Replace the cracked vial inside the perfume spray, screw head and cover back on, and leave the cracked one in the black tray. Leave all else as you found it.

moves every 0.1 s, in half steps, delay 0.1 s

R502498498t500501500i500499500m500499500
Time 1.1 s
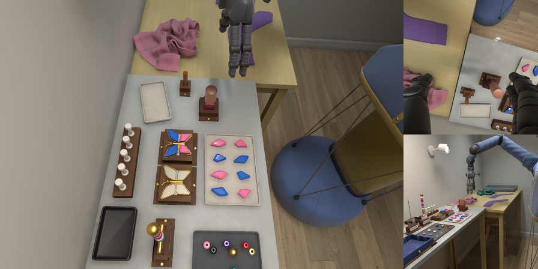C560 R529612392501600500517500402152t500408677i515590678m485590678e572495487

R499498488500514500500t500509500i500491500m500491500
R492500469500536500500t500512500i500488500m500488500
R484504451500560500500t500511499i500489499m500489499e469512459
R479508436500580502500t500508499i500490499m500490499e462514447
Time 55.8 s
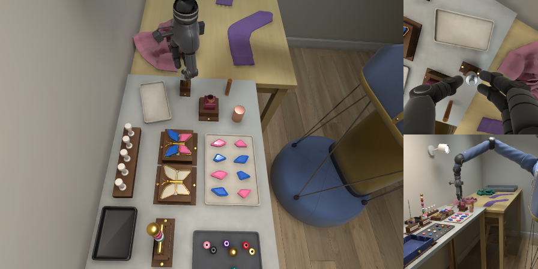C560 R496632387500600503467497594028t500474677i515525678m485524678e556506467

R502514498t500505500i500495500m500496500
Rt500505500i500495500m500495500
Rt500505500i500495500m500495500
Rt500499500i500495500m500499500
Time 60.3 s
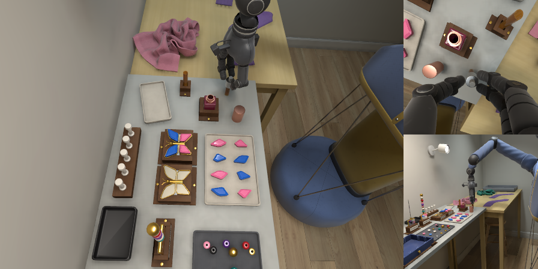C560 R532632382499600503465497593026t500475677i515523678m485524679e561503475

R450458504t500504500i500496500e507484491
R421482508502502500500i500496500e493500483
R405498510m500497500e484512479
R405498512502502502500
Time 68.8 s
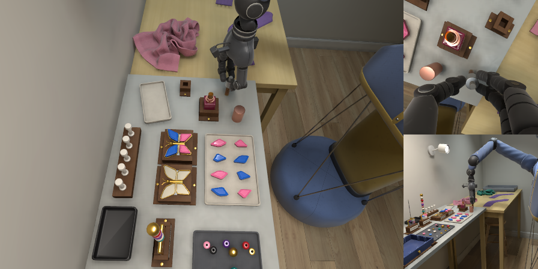C560 R532636382499600503467497594019t500479677i515519678m485521678e559506475

R502494498t500507497i500497498m500495498
R502474498500488500500t500513495i500494497m500491497e512484505
R504450498500476500500t500510497m500493498e521470508
R504430498500466502500t500510497i500493498m500491497e529460510
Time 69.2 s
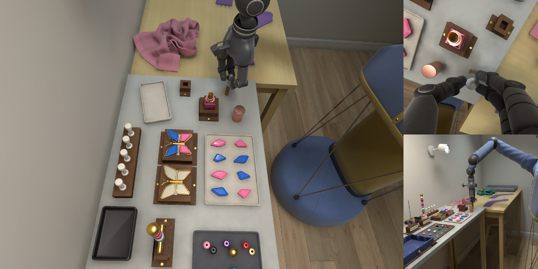C560 R532633382499600503461497592016t500481676i515518677m485520678e560505475

R502424496500458500500
R485432483500448500500t500511496i500492498m500490497
R469448463502440500500t500512495i500491497m500488496
R449472442502434500500t500514494i500490496e489478435
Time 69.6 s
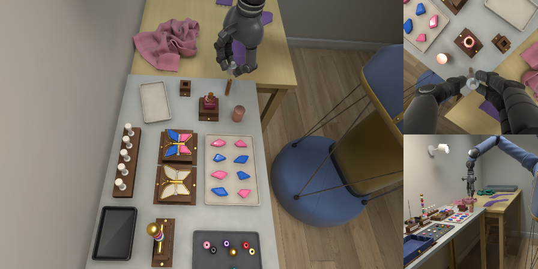C560 R529618378498600502429497570015t500481676i515518678m485520678e566494473

R437488431502432500500i500490496m500487496e480486422
R445496439500442500500e481494434
R461496457500460500500
R484496479500480502500
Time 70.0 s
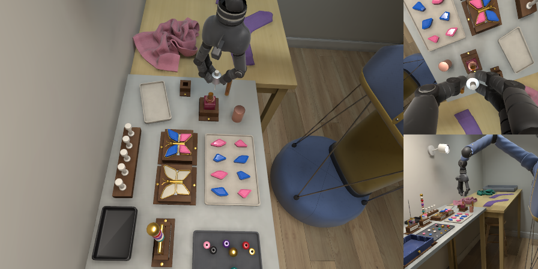C560 R517616367498600502407497536015t500481676i515518677m485520678e563491459

hold
R502498500
hold
hold
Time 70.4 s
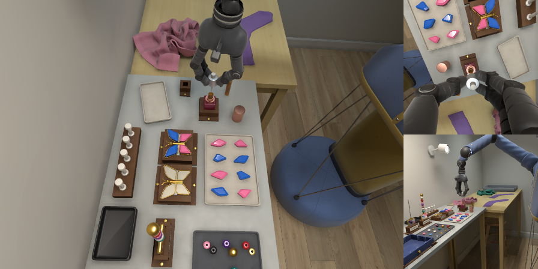C560 R517616366497600501406497533015t500481676i515518677m485520678e562491458

hold
R502510496500494500500
R504524496500488500500
R502538498
R502546498
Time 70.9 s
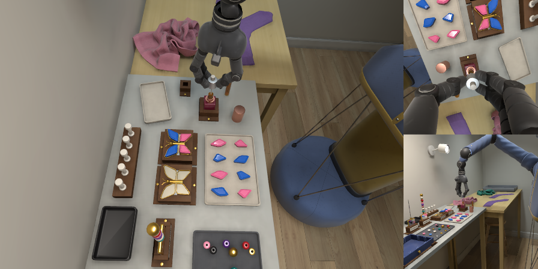C560 R517619365497600501404497529015t500481676i515518677m485520678e561493457

R502548498498500500500
R502544498
R502530500
R504518498
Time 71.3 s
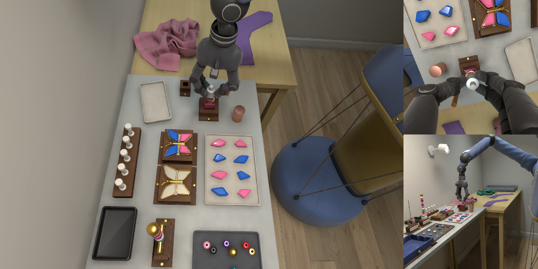C560 R517630366497600500404497528015t500481676i515518677m485520678e557499457

hold
hold
hold
hold
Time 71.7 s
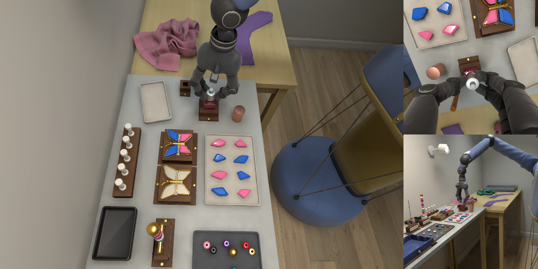C560 R517632365497600500404497528015t500481676i515517677m485520678e556500457

hold
hold
hold
R502500498500526500500t500517493i500489496m500485494
R500500498500556500500t500525488i500482493m500478491e490514497
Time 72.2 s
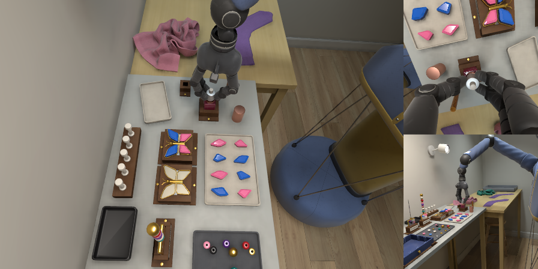C560 R517632365497600501405497530015t500481676i515517677m485520678e556500457

R500500496500580500500t500526487m500477490
R500500496500592500500i500482493
R500500496500598500500t500526487
R500498496500600500500e486528503
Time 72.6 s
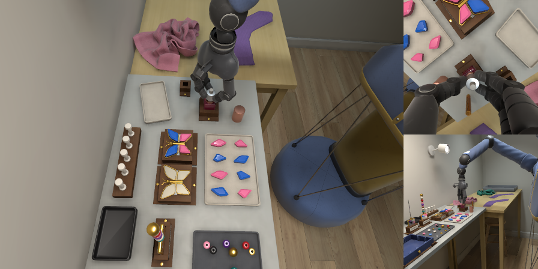C560 R516632365498600502431497572014t500482676i515516677m485519677e554503457

R500498496500602500500
R500498498500604500500
R498498498498604500500e487530509
R498500498498602502500
